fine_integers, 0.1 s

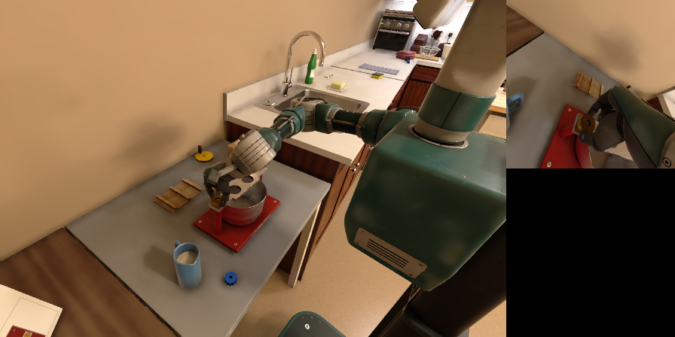R 440 113 154, 1 1 -100, 100 0 1, 17, tips 15 23 125, 16 66 124, 6 44 71, -10 42 61, -22 41 56. Base. Camera 49 450 627, 51 -63 -58, -75 -66 7
44004,11349,15419,-22214,-22212,-261,1665,1498,2337,12474,1574,6570,12445,602,4435,7053,-985,4222,6125,-2162,4081,5557,0,0,0

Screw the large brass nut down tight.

43984,11446,15478,-22212,-22197,-260,2097,1742,2077,12369,1438,7132,12445,598,4435,7063,-987,4218,6129,-2113,4087,5523,-1,2,2
